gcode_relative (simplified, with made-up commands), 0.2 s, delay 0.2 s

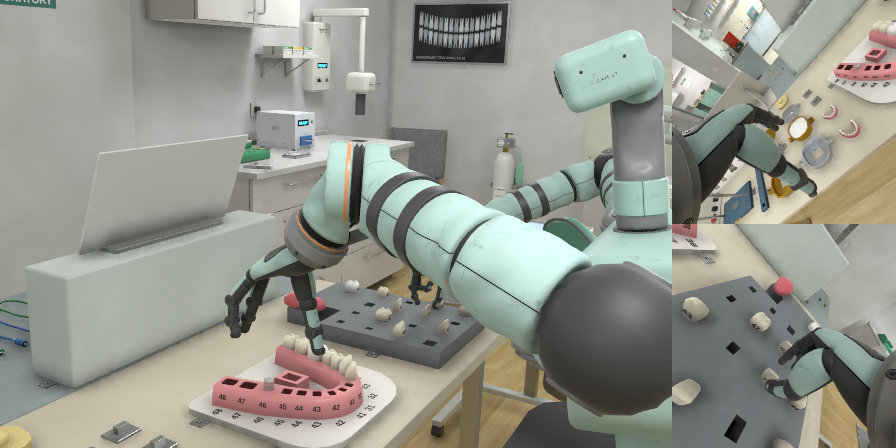R 486 -352 68, 0 1 -100, 100 -2 0, 16, tips 13 19 104, 13 59 105, 6 36 62. L 348 370 267, 0 0 -100, -100 0 0, 81, tips 13 10 103, 18 -89 104, 3 -90 105. Base. Camera -63 947 556, 50 -84 -23, -86 -52 2

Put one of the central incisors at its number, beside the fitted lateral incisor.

T1 G91 G1 X0.0 Y-0.2 Z-5.4 A0.0 B0.0 C0.0 S5.5
T1 M100 (thumb) 0.0 2.4 0.0
T1 M100 (index) 0.6 -2.2 0.0
